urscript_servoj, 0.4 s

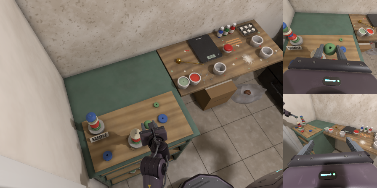R joints 57 128 -111 109 36 56 -101, 313 -480 1127, 79 58 -22, 60 -80 2, 110. L joints 0 57 3 125 -52 -37 -95, 538 277 1086, 77 -15 -62, -18 -98 1, 42. Torso joints 826. Base. Camera 245 452 2033, 42 -20 -88, -42 -91 0
servoj([0.9939, 2.2264, -1.9386, 1.9025, 0.6280, 0.9807, -1.7701]) # right
rq_move(0) # right
servoj([-0.0079, 0.9959, 0.0476, 2.1741, -0.9045, -0.6392, -1.6591]) # left
rq_move(158) # left
set_torso([0.826])
set_base([0.000, 0.000, 0.0000])

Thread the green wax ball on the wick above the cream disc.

servoj([-0.0578, 1.0239, 0.1143, 2.1372, -0.8912, -0.5706, -1.6889]) # left
rq_move(181) # left
set_base([0.000, 0.000, -0.0002])
